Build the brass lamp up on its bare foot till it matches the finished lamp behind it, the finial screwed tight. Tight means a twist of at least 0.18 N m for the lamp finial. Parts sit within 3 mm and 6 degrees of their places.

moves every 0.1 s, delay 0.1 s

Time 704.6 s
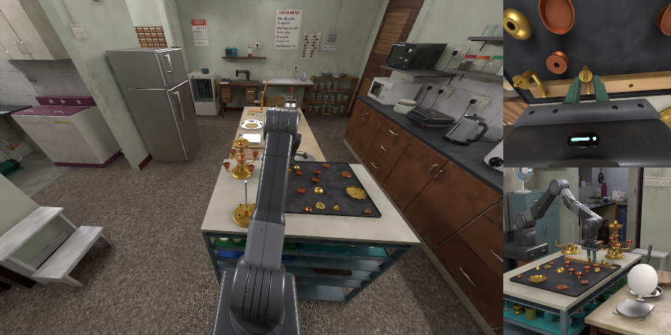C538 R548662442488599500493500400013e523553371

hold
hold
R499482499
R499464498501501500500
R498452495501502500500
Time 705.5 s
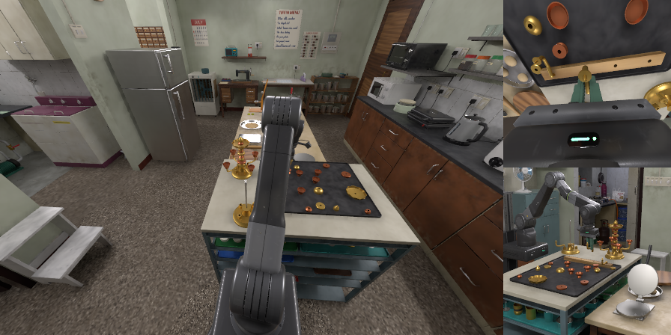C538 R545641437488599503483501402008e520540359

R479494452499526501500
R478497451499526501500
R478497451499526500500
R478497451500527500500
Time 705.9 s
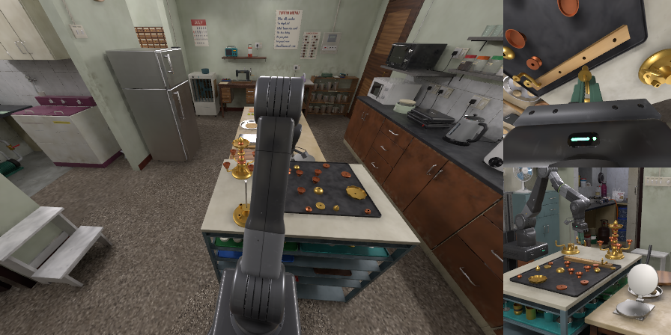C538 R536638417489599507446500416008e514526343

R479498451500527500500
R479498450499527500500
R479498450499527500500
R479498451500527500500
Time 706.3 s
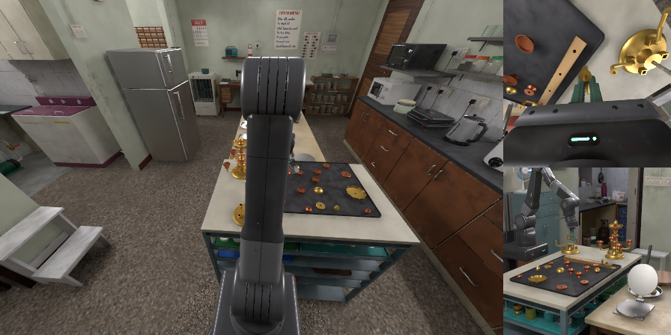C538 R527637396493599510417500444008e508517325

R479498451500526500500
R480498453500526501500
R480498457500525501500
R480499463499524500500
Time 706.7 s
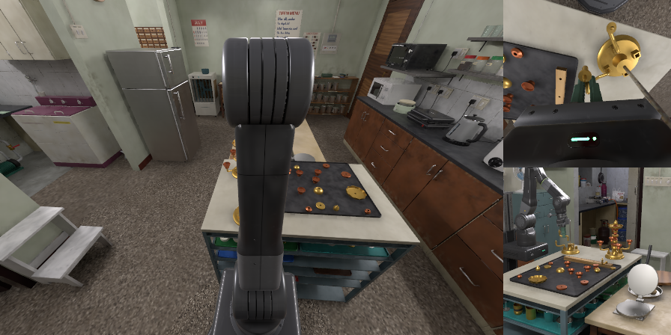C538 R518637376498599513402500481008e504512306

R480501468499522500500
R480502474500521501500
R479503478500521501500
R477505486500521500500
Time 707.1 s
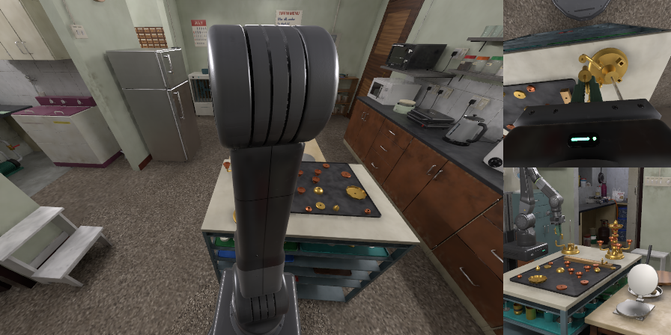C538 R509637362502599513401500514008e503510293

R474506493500521500500
R472508499500521501500
R471509502500521501500
R467511508500522501500
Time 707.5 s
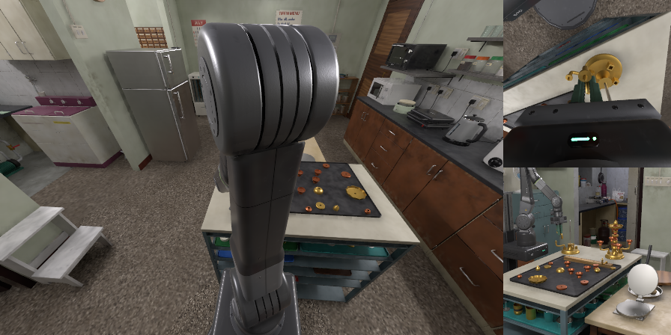C538 R498640358506599511410501545008e501510293

R465512513500523501500
R470511514500519501500
R479508511500514501500
R489504506
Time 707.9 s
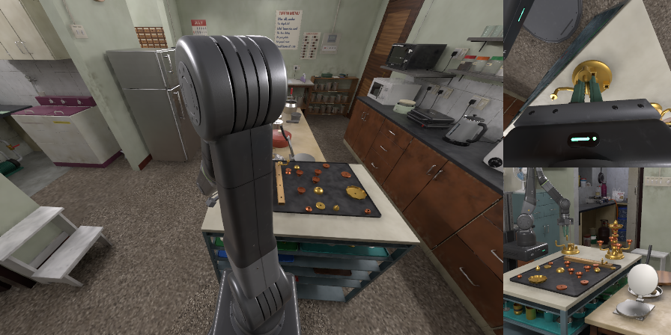C538 R485645362509599509429500570008e493512304

R497501501500502500500
hold
hold
hold
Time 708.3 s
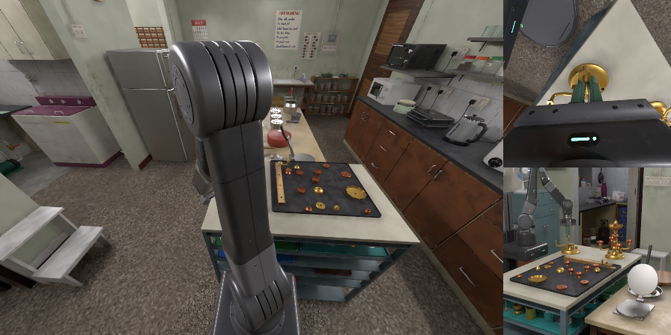C538 R481646364510599508433500575008e491513307

hold
R501500501
R502500501
hold
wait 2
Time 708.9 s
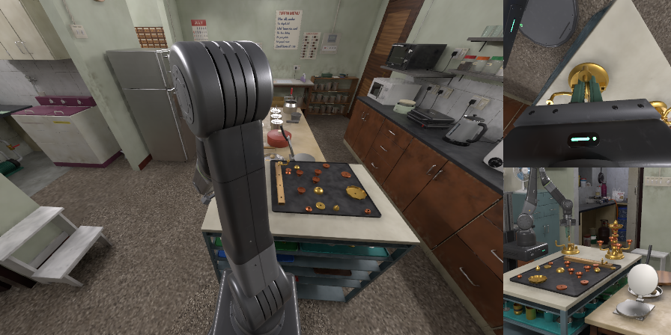C538 R482646364510599508433500575008e491513308

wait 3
R502507501
R503513501499501500500
R502514501
R501512500
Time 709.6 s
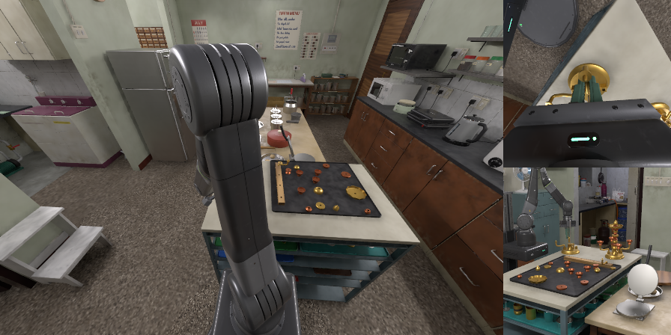C538 R482649364510599508434501575008e489514311

R501511499
R501511499
R501513500
R501514500
